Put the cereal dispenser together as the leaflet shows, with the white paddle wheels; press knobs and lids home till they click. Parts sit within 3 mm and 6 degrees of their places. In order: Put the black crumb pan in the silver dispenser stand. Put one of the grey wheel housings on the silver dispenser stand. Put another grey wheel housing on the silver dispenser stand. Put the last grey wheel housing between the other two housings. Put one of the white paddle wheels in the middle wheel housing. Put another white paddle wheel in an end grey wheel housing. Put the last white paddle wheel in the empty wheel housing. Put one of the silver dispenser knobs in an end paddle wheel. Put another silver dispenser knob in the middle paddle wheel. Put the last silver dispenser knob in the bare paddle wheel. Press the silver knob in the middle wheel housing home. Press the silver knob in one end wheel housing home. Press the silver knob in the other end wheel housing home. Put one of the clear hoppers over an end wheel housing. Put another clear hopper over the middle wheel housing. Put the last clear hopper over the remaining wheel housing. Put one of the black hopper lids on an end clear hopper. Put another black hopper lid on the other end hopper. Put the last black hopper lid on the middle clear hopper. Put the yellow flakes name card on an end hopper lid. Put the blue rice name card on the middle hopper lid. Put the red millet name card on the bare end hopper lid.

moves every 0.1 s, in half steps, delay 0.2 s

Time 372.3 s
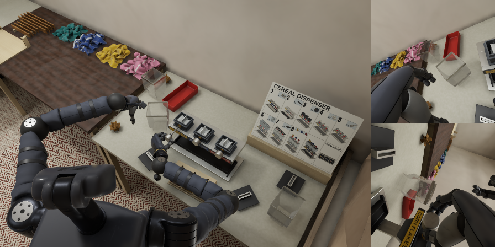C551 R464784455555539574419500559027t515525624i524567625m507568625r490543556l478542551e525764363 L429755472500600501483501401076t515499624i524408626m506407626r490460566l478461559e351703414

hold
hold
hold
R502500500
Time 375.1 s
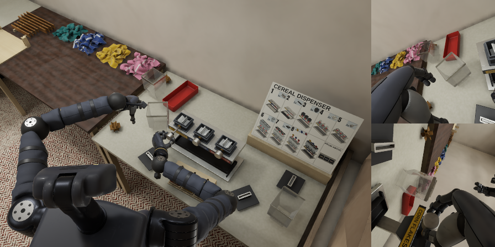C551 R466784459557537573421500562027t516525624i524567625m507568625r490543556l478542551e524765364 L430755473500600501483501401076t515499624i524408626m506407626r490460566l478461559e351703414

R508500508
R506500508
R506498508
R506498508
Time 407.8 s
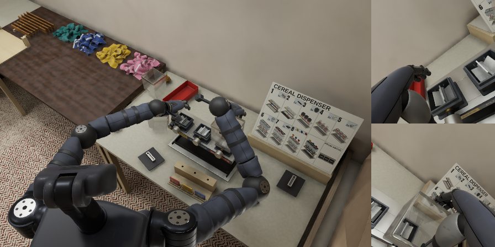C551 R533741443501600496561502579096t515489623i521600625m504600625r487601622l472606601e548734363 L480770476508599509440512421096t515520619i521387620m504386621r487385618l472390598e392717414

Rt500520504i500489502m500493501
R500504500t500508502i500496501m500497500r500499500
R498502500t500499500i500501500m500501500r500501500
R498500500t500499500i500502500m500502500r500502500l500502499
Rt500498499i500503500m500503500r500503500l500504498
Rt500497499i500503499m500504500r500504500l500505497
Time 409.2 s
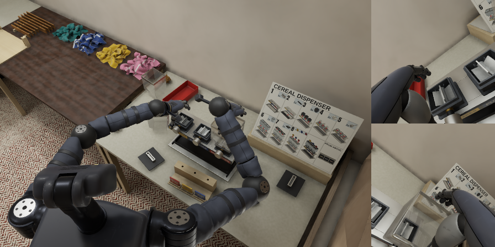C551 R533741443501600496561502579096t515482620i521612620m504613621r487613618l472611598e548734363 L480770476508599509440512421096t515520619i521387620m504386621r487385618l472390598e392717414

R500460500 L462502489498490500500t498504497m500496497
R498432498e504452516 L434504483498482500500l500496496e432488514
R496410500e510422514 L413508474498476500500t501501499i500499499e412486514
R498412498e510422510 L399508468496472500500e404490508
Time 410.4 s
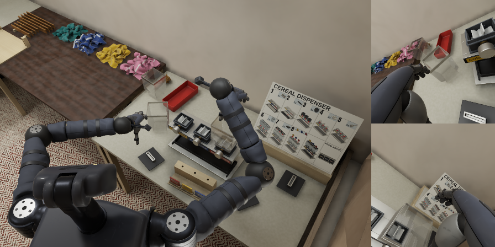C551 R533719443501600496561502579096t515481619i521612620m504613621r487613618l472610598e550716367 L428775460503600507487507401096t515524616i521382616m504381618r487380614l473387596e345715412

L393510468496470502500e429502466
L393512468496470502500e429498462
L393510470496470502500
L393510470494470502500
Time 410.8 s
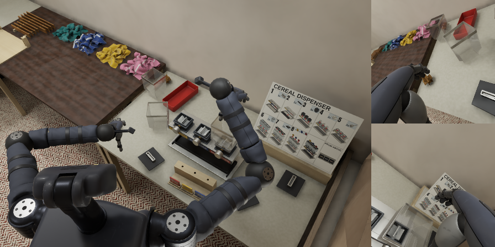C551 R533719443501600496561502579096t515481619i521612620m504613621r487613618l472610598e550716367 L402778453501600504512504401096t515524616i521382616m504381618r487380614l473387596e329715405

L395510468494470500500
L397510468496470500500e441498449
L401510470498472502500e447496449
L419508476498478502500e457496455
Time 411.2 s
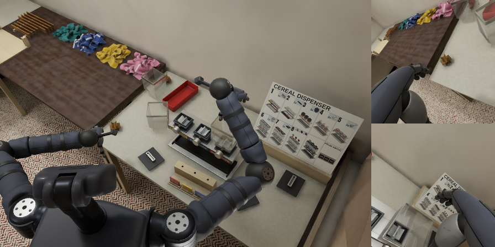C551 R533719443501600496561502579096t515481619i521612620m504613621r487613618l472610598e550716367 L382780447501600502531501405096t515524616i521382616m504381618r487380614l473387596e315715394

L442506483498484502500
R500500500 L468504489498490502500
L488502498498496500500
hold
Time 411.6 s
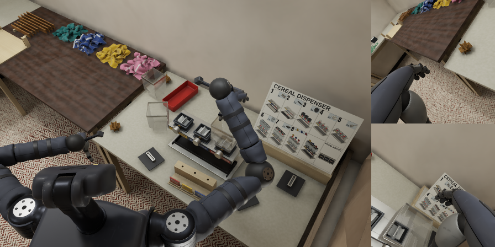C551 R533718443501600496561502579096t515481619i521612620m504613621r487613618l472610598e550716367 L369781442500600501544500410096t515524616i521382616m504381618r487380614l473387596e308715386

hold
hold
B505500499
B516500496
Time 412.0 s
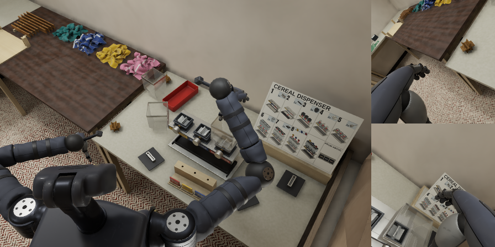C551 R533719443501600496561502579096t515481619i521612620m504613621r487613618l472610598e550716367 L369781443500600500544500410096t515524616i521382616m504381618r487380614l473387596e308715386

L502500502 B530500493
B542500489
B551499486
B558499484
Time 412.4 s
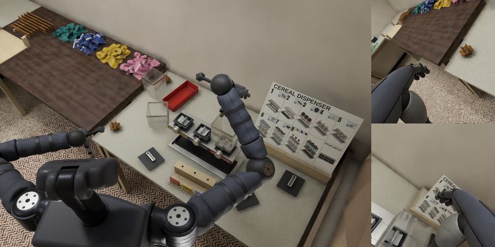C551 R536718452501600497562502579096t515481619i521612620m504613621r487613618l472610598e552716376 L372780454500600501542500409096t515524616i521382616m504381618r487380614l473386595e310715399

B562499485
B563499486
B560499486
B555499488
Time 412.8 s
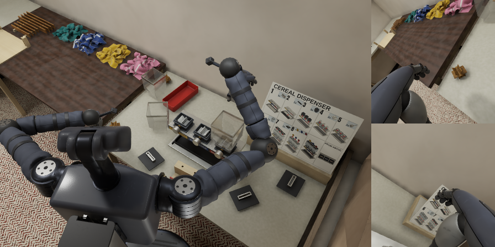C551 R547718473501600496566502576096t515481619i521612620m504613621r487613618l472610598e559716396 L383781482500600500538500407096t515524616i521382616m504381618r487380614l473386595e319715430

B546499490
B535500492
B522500496
B510500497
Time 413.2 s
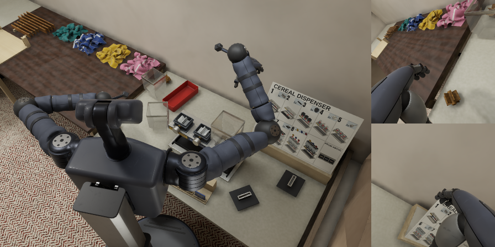C551 R556719491501600496568503573096t515481619i521612620m504613621r487613618l472610598e565716412 L393781506500600500535500406096t515524616i521382616m504381618r487380614l473386595e326715453

B502500490
B499500476
R504498496 B499500459
L506500501 B500500445
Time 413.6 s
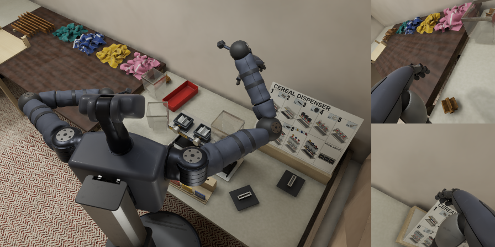C551 R561718485501600496571502570096t515481619i521612620m504613621r487613618l472610598e567716410 L399781508501600500530500405096t515524616i521382616m504381618r487380614l473386595e329715459

R508504499 B500500436
R504502497 L504500501 B500500432
B500500433
B500500440
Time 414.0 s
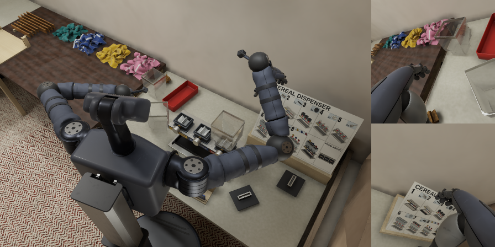C551 R583719458500600496583502555096t515481619i521612620m504613621r487613618l472610598e573716385 L427781513500600500512500401096t515524616i521382616m504381618r487380614l472386595e348715477

L497500499 B500500450
B500500465
R497500503 B500500481
R495498504 L496500502
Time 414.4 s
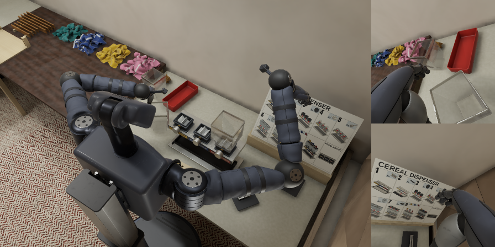C551 R594719437499600496590502543096t515481619i521612620m504613621r487613618l472610598e574716363 L447781512500600500498500400096t515524616i521382616m504381618r487380614l472386595e366715489

R495498504 L494500501
hold
hold
hold
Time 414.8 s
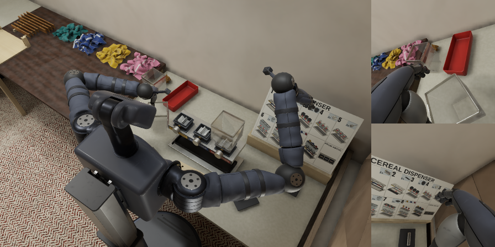C551 R593718438500600496590502543096t515481619i521612620m504613621r487613618l472610598e573716363 L446781512500600500498500400096t515524616i521382616m504381618r487380614l472385595e366715490

L502512499
L502522499500502500500
L500518500
hold
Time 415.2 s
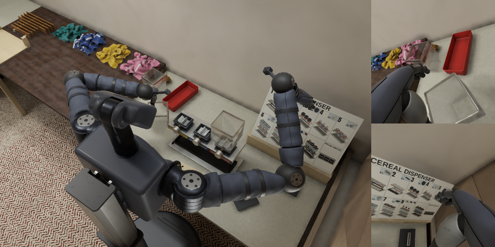C551 R593719438499600496590502543096t515481619i521612620m504613621r487613618l472610598e573716363 L447784512500600500497500400096t515524616i521382616m504381618r487380614l472385595e367716490

L500500500
hold
L500502500t500499501i500504503m500504503r500504503l499504503
L502516499501500502500t501496503i500505503m500505503r500505503l500505504
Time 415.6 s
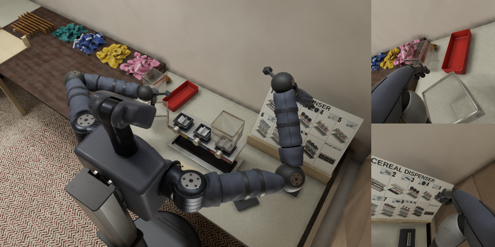C551 R593719438500600496590502543096t515481619i521612620m504613621r487613618l472610598e573716363 L447784512500600500497500400096t515524616i521382616m504381618r487380614l472385595e367716490

L503532501i500506504m500505504r500505503l500505504
L503538501501498502500t500496502i500506503m500505503r500505503l500508505
L500536500t500497501i500505503m500505503
L500522500t500498501i500505503m500506503r500504503
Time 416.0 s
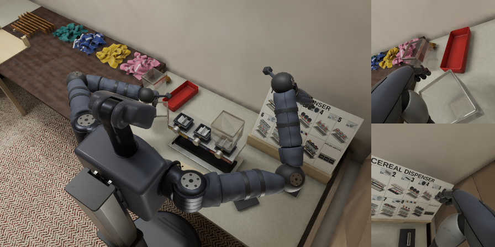C551 R593719438500600496590502543096t515481619i521612620m504613621r487613618l472610598e573716363 L447789512499600500498500400096t515520619i521388621m504387622r487386617l472393601e369719491

Lt500498501i500504502m500506502r500504503l500501501
Lt500496502i500506502m500506501r500505503
Lt500496503i500505502m500505501r500506501
Lt500496502i500498499m500506500r500507500l500502501
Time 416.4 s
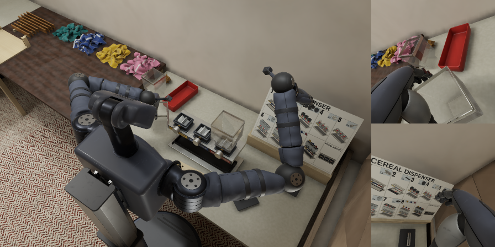C551 R593718438500600496590502543096t515481619i521612620m504613621r487613618l472610598e573716363 L447792512499600500498500400096t515516621i521395624m504395625r487392622l472398604e369720491

Lt500496502m500505500l500503502
Lt500495502m500499500r500505500
Lt500498501m500498500r500506500l500502501
Lt500493502i500505502m500504501r500502501l500502501
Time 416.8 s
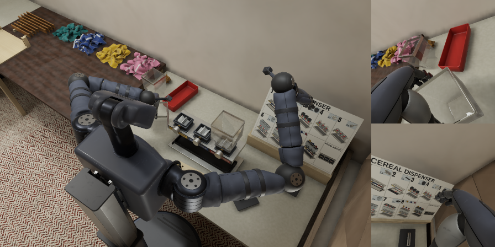C551 R593719438500600496590502543096t515481619i521612620m504613621r487613618l472610598e573716363 L447792513499600501498501400096t515513623i521395624m504398625r487399621l472401605e369720491

Lt500484503i500509502m500507500r500503501
Lt500477504i500512503m500508500r501504501
Lr501504501
L499498498t499475504i500514502m500512500l500503501
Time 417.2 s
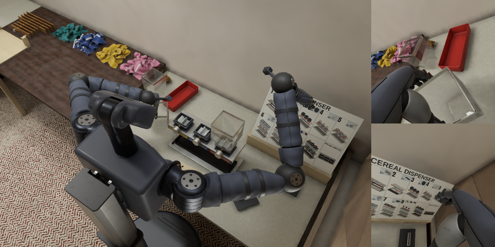C551 R593719438500600496590502543096t515481619i521612620m504613621r487613618l472610598e573716363 L447792512499600500498500400096t516511623i521398625m504400625r487400622l472403606e369720491

L499482498
L500460500i500513502m500511500
L504430498500502500500i500510501e491470500
L507408492500506500500e491460500
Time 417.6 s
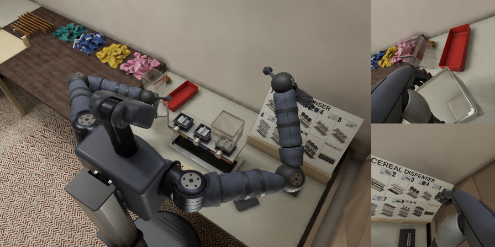C551 R593719438500600496590502543096t515481619i521612620m504613621r487613618l472610598e573716363 L447787512499600500498500400096t515512623i521401626m504401625r488400622l472406607e369719490

L515398486501510502500e496462502
L521396479501512502500e506464504
Re500500500 L525398474501514502500e512460506
L528400471502516504500e517462507
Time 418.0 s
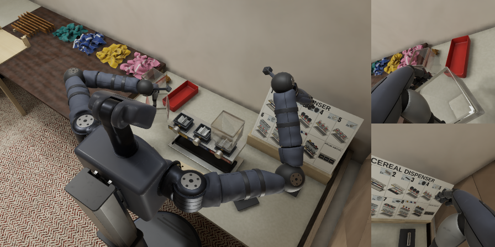C551 R593718438500600496590502543096t515481619i521612620m504613621r487613618l472610598e573715363 L450768510498600501492501400096t516511623i521400625m504401625r488400622l472406607e368711491

L533402466504518503500e524462508
L537404462504520503500e533458509
L543410459501520502500e542458509
L549416454501520502500e549458510
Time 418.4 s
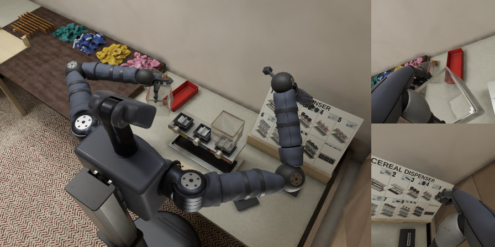C551 R593719438500600496590502543096t515481619i521612620m504613621r487613618l472610598e573716363 L458745502496600504477503403096t516511623i521400625m504401625r488400622l472406607e373702492

L557428448500520500500e560458509
L565440442499520498500e568460507
L570452437499518498500e576466506
L575462435501518497500e583468502
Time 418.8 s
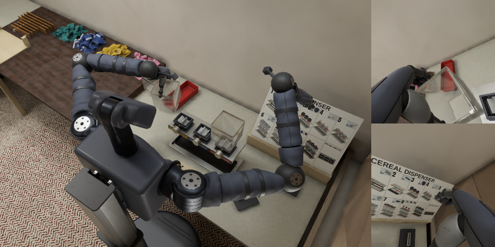C551 R593718438500600496590502543096t515481619i521612620m504613621r487613618l472610598e573716363 L468732492497600504464503407096t516511623i521400625m504401625r488400622l472406607e385693494

L578472431501518497500
L578478431498518496500
L578486431498518496500
L578492431500518496500
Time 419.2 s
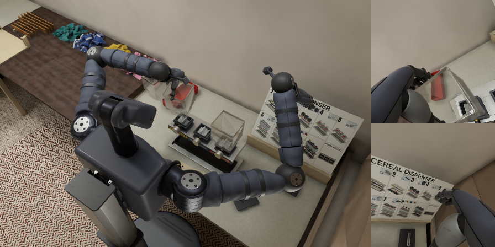C551 R593719438500600496590502543096t515481619i521612620m504613621r487613618l472610598e573716363 L485725477499600505452503412096t516511623i521400625m504401625r488400622l472406607e404687494

L576502432500518496500t498475504r500502500e582488481
L571512439498516496500
L552526455498510496500
L531540472499506498500
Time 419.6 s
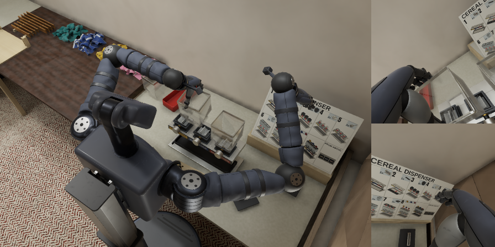C551 R593719438500600496590502543096t515481619i521612620m504613621r487613618l472610598e573716363 L501725463502600504441504419096t515511623i521400625m504401625r487400622l472406607e422685490

L514548487
L503544496499502498500
L497526499
hold
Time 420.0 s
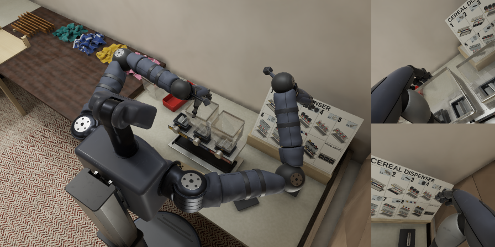C551 R593719438499600496590502543096t515481619i521612620m504613621r487613618l472610598e573716363 L506735459502600504439504421096t515511623i521400625m504400625r487400622l472406607e427690490

hold
hold
L499500503501500502500
L496502506502498504500
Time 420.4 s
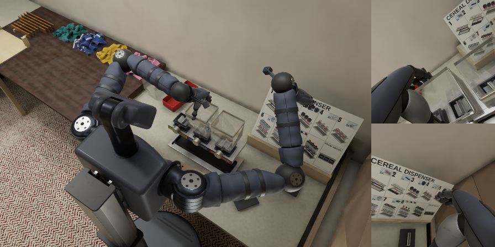C551 R593719438499600496590502543096t515481619i521612620m504613621r487613618l472610598e573716363 L506736459503600504439504421096t515511623i521400625m504400625r487400622l472406607e427691490

L495504507502498504500
L494504505
L494504505497500499500
L495504503
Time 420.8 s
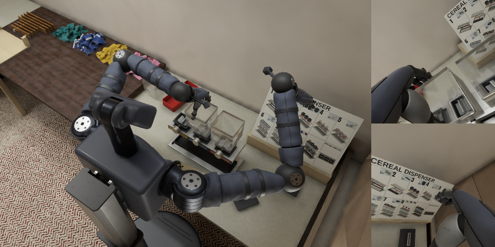C551 R593719438499600496590502543096t515481619i521612620m504613621r487613618l472610598e573716363 L505737461501600504440504420096t515511623i521400625m504400625r487400622l472406607e427691490

L498504501499500498500
L504502500
L509500500
L512500501501500502500
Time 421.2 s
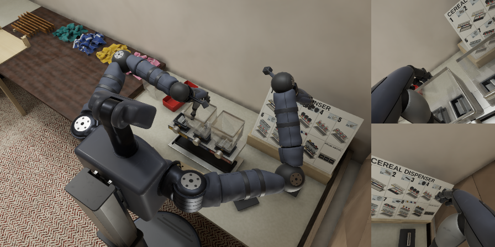C551 R593719438500600496590502543096t515481619i521612620m504613621r487613618l472610598e573716363 L505738461502600503440504420096t515511623i521400625m504400625r487400622l472406607e426692491

L512502503498500505500
L511502504496500506500t500476504i500510502m500511501r500504501
L511502504496500506500
L511502504497500508500
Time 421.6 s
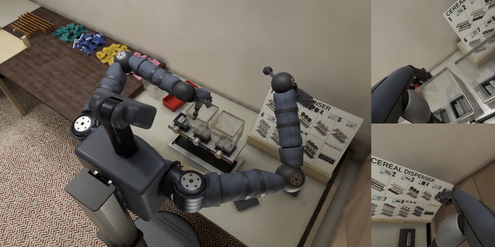C551 R593719438500600496590502543096t515481619i521612620m504613621r487613618l472610598e573716363 L507739461498600502439501420096t515511623i521400625m504400625r487400622l472406607e428693490

L509504505
L503506501499500503500
L497508499e498496501
L496508500
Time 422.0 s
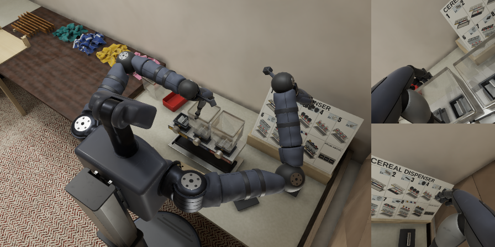C551 R593719438499600496590502543096t515481619i521612620m504613621r487613618l472610598e573716363 L509740462494600500440497420096t515511623i521400625m504401626r487400622l472406607e430693489

L498506501
L499504498r500502500
hold
hold
L498504501t499480504i500509502m500509500
